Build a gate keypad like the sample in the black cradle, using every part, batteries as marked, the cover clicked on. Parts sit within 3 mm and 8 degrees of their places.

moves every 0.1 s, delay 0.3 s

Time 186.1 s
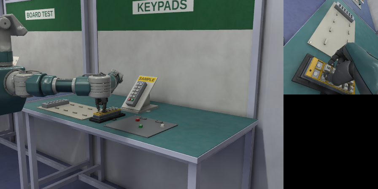C511 R442604669499600499426500568011t515528624i515565626m506543572r490540565l479539559e454554574

R530488484500508500500t500499500i500501499
R544493478500513500500
R551497475500517500500i500501500
R554499474500519500500
R554499473500520499500
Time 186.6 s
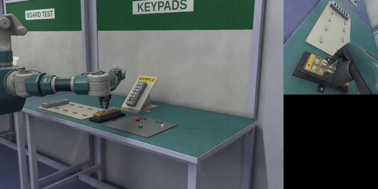C511 R451598664499600500433499574011t515528624i515565625m506543574r490540566l479539560e453552568

R554499473499522499500e495498486
R554499474499523499500e496497490
R554499474500523499500e498499494
R554499473500523499500e499500497
R554499473500522499500
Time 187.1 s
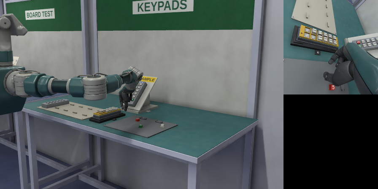C511 R481598651498600500465500594013t515527624i515566626m506543574r490540566l479539560e450552559

R553499474500521499500
R553501474500520499500
R551504475500518499500
R541512480499515499500
R529519486499511499500
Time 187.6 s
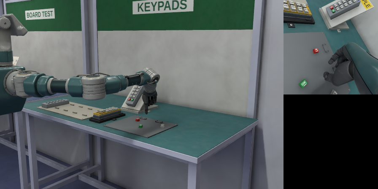C511 R511598637499600500506500600013t515527624i515566626m506543574r490540566l479539560e451552561

R515521493500507499500
R505518497500504499500
R499510500
R498502501
hold
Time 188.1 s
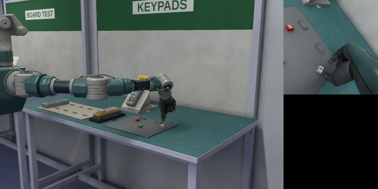C511 R529607629499600500527500596013t515527624i515566626m506543574r490540566l479539560e452556567

hold
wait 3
R497498500
hold
R498499500
hold
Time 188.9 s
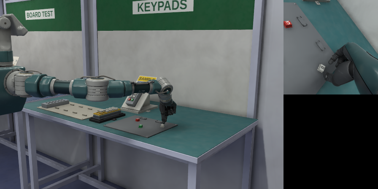C511 R529608629499600500528500596013t515527624i515566626m506543574r490540566l479539560e452556567

R498500500
R494503501500501500500
R491507502e499500495
R492509501e499501497
R496508501e500502501
R498507501
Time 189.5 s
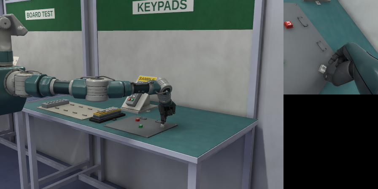C511 R527610629499600500529500596013t515527624i515566626m506543574r490540566l479539560e452556565

R498504501
hold
R498499499
hold
Rt500505500i500494500
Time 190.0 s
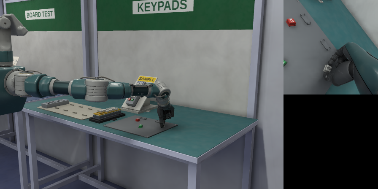C511 R526613630499600500529500596013t515527624i515566626m506543574r490540566l479539560e452556565

hold
Rt500505500i501494500
Rt500504500i501494500
Rt500501499i500497499
Rt501505498i501493497m500500499r500500499l500500499
Rt501510497i502490496m500500497r500500497l500500497
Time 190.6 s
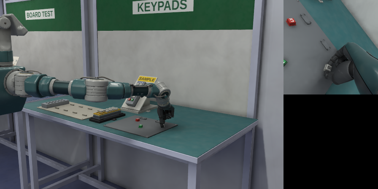C511 R526613629499600500529500596006t515531625i516561626m506543574r490540566l479539560e452556565

Rt501512497i502489497l501500497
Ri501490497m500500497r500500497
Rm500500497r500500497l501501498
Rm500500497l500500498
Rm500500497r500500497l500500498
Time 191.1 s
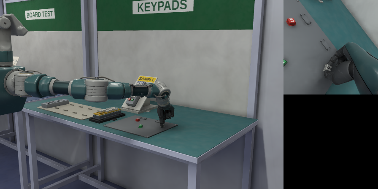C511 R526613630499600500529500596004t515532624i516559625m507543571r490540563l479539557e452556565

Rm500500497r500500497l500500498
R498494500
R498486500500502500500m500500497r500501498l500501498
R495475501499507500500
R489465504497513501500
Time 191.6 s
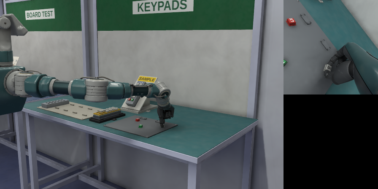C511 R526613630499600500529500596004t515532624i516559625m507543567r491540559l479540554e452556564

R478465509496520502500m500501498r499501499l500501499
R466474516496526502500
R458483520496529503500
R454491522496531504500m500501499r500501499l500501499
R453497522496534505500e501492504
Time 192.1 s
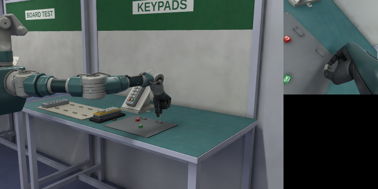C511 R518598633496600495555506583005t515532624i516559625m507544563r490541557l478541552e449551556

R453499522496536505500
R453499521497537505500
R453500521498537506500
R453500521499537507500
R452500522499537508500e508490532
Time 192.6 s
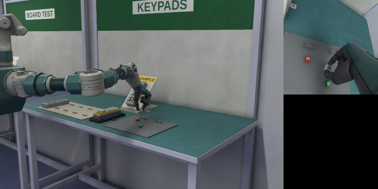C511 R493596644485599494592516535005t515532624i516559625m507545562r490542556l478542551e450547559

R449500522500536508500e507490535
R447500522501536507500e506493536
R445501522501535507500e504493535
R449503521502530506500e503497531
R457505518502523505500e502501527
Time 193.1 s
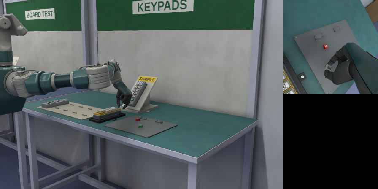C511 R467596655475596508592527470005t515532624i516559625m507545562r490542556l478542551e453543575

R470509512501515504500e501501520
R483511507500509503500e501503510
R492507503500504502500
R497502501
hold
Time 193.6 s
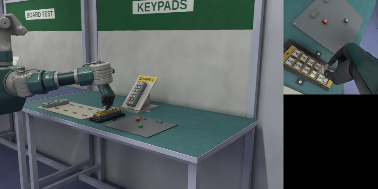C511 R448600664474594520572533439005t515532624i516559625m507545562r490542556l478542551e454542588

hold
hold
hold
R499500500
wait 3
R499503499
R499506499501500500500
R499507499
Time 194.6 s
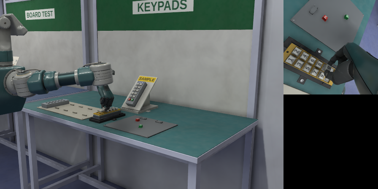C511 R448600664473594520572534439005t515532624i516559625m507545562r490542556l478542551e454543588

R499505500
R499503500
R498501500
R498500500
hold
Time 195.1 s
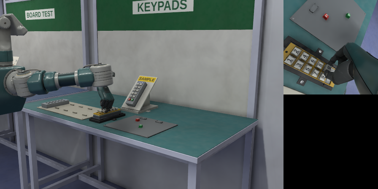C511 R448603664473594521571534439005t515532624i516559625m507545562r490542556l478542551e454544588

R499500500
hold
Rt501508498i501493498r500501500
Rt500503499i500498499
Rt500499500i500501500r500499500
Rt500499500i500501500r500499500
Rt500498500i500502500
Rt500498500i500502500
Rt500497500i499503500
Rt500499500i499503500m500500502r500500502l500499501
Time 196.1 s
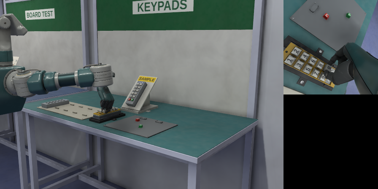C511 R448604664473594521571534439008t515530624i516561626m507545562r490542556l478542551e454544588

Rm500499505r500500504l500498504
Ri500501500m500498508r500499503l501498506
Rm500499504r500499506l500499504
Rm500498504
Rm499499504r500500504l500500502
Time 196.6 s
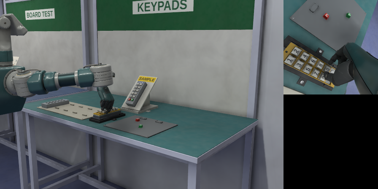C511 R448604664473594521571534439011t515528624i515565626m507545566r490541559l478541553e454544588

R499498500r500500502
R499492500500499500500r500500502
R502485499499496499500m500501501l500500501
R515484497498488497500m500501501
R529487494498479496500t500498500i500501500
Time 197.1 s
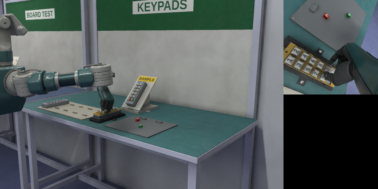C511 R448603664473594521572534439010t515528624i515565626m506542573r490540565l478540558e454544588

R537492492497472494500m500501501l501499501
R539496492497467492500i500501500
R537499493498466492500e498502477
R535500493500466492500e497503475
R534499492501465491500e496506471
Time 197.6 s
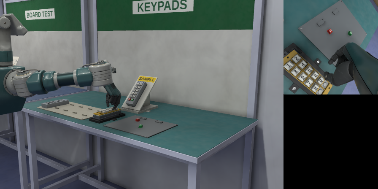C511 R461597661474596508590527467013t515527624i515566626m506543574r490540566l478539559e454543581

R534499491502465491500e495508470
R535502491503466491500e494511470
R535506491504466492500e493511471
R532515492504468493500
R526522493504472494500
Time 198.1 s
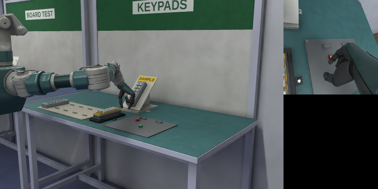C511 R481597657487599496595513528014t515527624i515567626m506544574r490540566l479539559e452546566

R515523496504481496500
R505519498503489497500
R499511500502495499500
R498503500501498500500
hold
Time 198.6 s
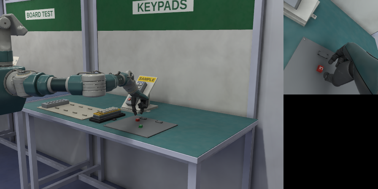C511 R495607653498600499572502570014t515527624i515567626m506544574r490540566l479539559e450551558

hold
R496504503
R493508506
R493510505
R496509503500500499500
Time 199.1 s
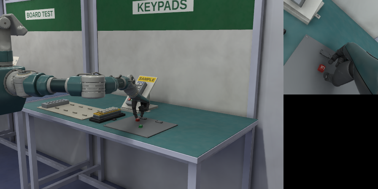C511 R495609654499600500569501572014t515527624i515567626m506544574r490540566l479539559e450552558

R498507501
R498504500
hold
hold
Rt500503500i500496500
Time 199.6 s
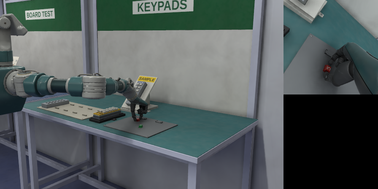C511 R494613655499600500569501572014t515527624i515567626m506544574r490540566l479539559e450552560

Rt500505500i500494500
Rt500505500i500494500
Rt500504500i500493499
Rt500504500i501493500
Rt500501500i500497499
Rt501505498i501494498m500500499r500500499
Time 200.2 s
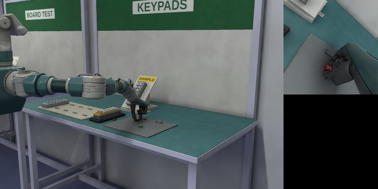C511 R494614655499600500569500572007t515531624i515562626m506544574r490540566l479539559e450552559

Rt501510497i502490496m500500497r500500497l500500498
Rt501512496i502489496l501500497
Rm500500497r500500497
Rt501512497m500500497r500500497l501501497
Rm500500497
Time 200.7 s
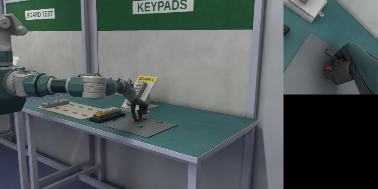C511 R494614655499600500570500572005t515532624i516559625m506544572r490540563l479539558e450553559

Rm500500497r500500497l500500498
R499498500m500500497r500500497l500500498
R499491500500499500500
R497481500500496500500m500500497r499501498l500501498
R490469501500487500500
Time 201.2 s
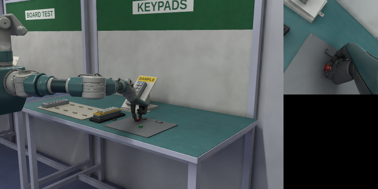C511 R494614655499600500570501572004t515532624i516559625m506544568r491540559l479540554e450552559

R482463503500477500500m500500497r499501498
R469469505500469500500m500501498l500501499
R458481507500465500500
R454490508500463500500r500502499l500501499e499497499
R454496508500462500500
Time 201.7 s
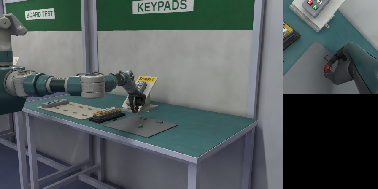C511 R486599656499600500544501590005t515532624i516559625m507544564r490541557l478541552e449551557

R454499508500462501500
R453501508500462501500
R452501508500462501500
R450501508500462501500
R451502508500466501500e506498520
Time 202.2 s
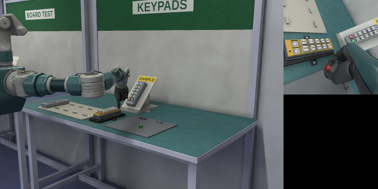C511 R462597660500600500476500597005t515532624i516559625m507545563r490543556l478542551e450550559

R455505508500471501500
R467509505500479501500
R480512503500488500500
R491508501500495500500
hold
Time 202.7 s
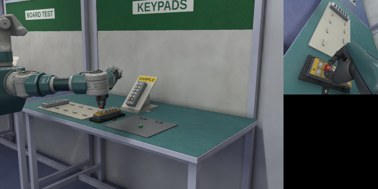C511 R440599664499600500427499569005t515532624i516559625m507545563r490543556l478542551e453550569

hold
hold
R499503500499499500500
R499506499499498500500t502511497
R499507500
R499505500
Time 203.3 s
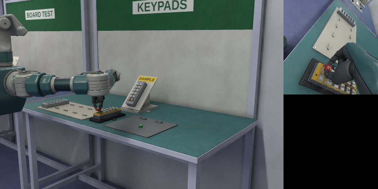C511 R438602664499600500424499565005t515532624i516559625m507545563r490543556l478542551e453551570

R498503500
R498502499
hold
R499500500
hold
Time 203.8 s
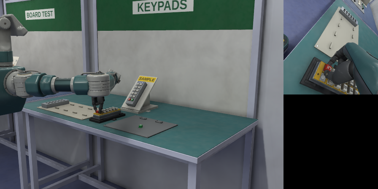C511 R438604664499600499423500564005t516532624i516559625m507545563r490543556l478542551e453552571

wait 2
Rt501510497i501491497
Rt500504499i500496499
Rt500499500i500501500
Ri500501500
Rt500498500i500502500
Rt500498500i500502500
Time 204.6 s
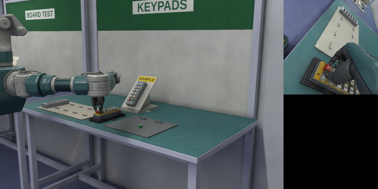C511 R438604664499600499423500564006t515531624i516560626m507545563r490543556l478542551e453552571

Rt500497500i500503500
Rt500499500i500503500m500500502r500499502l500499501
Rm500498504r500500504l501498503
Rm500499507r500499504l501498506
Rm500500505r500498506l501498504
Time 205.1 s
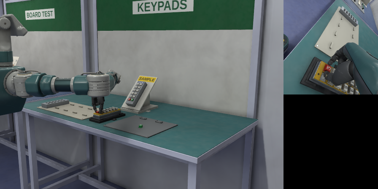C511 R438604664499600499423500564011t515528624i516564626m507545563r490543556l478542551e453552571

Rm500500504r500498505l500500502
Rr500499504l500500502
Rm500500502
Rm500500502r500500502
R499499500m500500502l500500502
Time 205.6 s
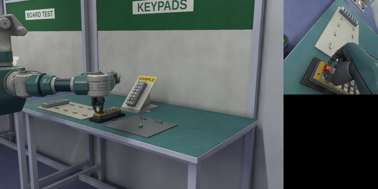C511 R438604664499600499423500564011t515529624i516565626m507544571r490540564l478539557e453552571

R500493499m500500502
R501485498500501500500
R513483491500507500500l501500501
R527487482500513500500t500499500i499501500
R541492473500520500500t500498500i499502500e490499467
R548497468500526499500e487500462
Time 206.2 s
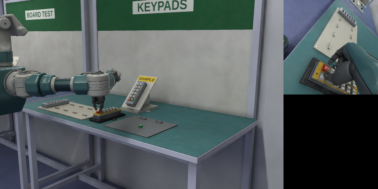C511 R440600663499600499426500567011t515529624i516565626m507544573r490540566l478539559e453551568

R552499465500530499500
R553500465500533500500
R553500466500534500500
R553499466499534499500
R552500466499533499500
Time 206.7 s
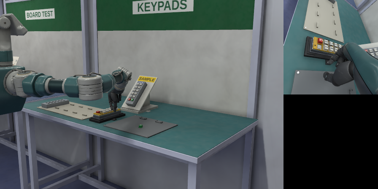C511 R467598646498600500467499594014t515527624i515567626m507544574r490540566l479539560e446552550

R551502466500531499500
R544510471500525499500
R534518478500520499500
R520522487499513499500
R508520495499507499500
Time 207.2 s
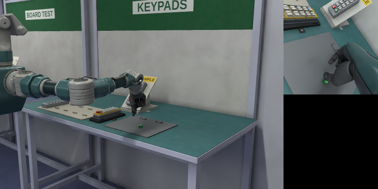C511 R495600629499600501523500597014t515527624i515567626m507544574r490540566l479539560e441554541

R500513499500503499500
hold
R498500500500500500500
hold
hold
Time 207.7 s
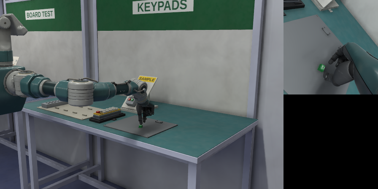C511 R500608625499600500537500593014t515527624i515567626m507544574r490540566l479539560e440555540

R495502502
R491506505
R492508504
R495508502
R498507500
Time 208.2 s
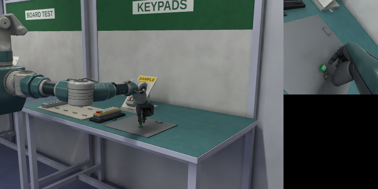C511 R499610626499600500536500593014t515527624i515567626m507544574r490540566l479539560e440555540

R499505500
R499502500
R498500500
Rt500502500i500497500
Rt500506500i501494500
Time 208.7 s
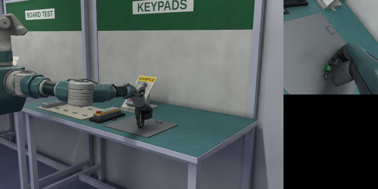C511 R498613627499600500537500593014t515527624i515567626m507544574r490540566l479539560e440555540

hold
Rt500505500i501494500
Rt500504500i501494500
Rt500502499i500496499
Rt501507498i501493497m500500499r500500498l500500498
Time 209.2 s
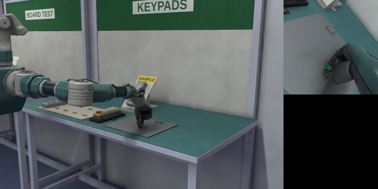C511 R498613627499600500537500593006t515531625i516562626m507544574r490540566l479539560e440555540

Rt501512496i501489495m500500497r500500497
Rl501500497
Rm500500497r500500497l501500497
Rm500500497r500500497
Ri502489497m500500497r500500497l500500498
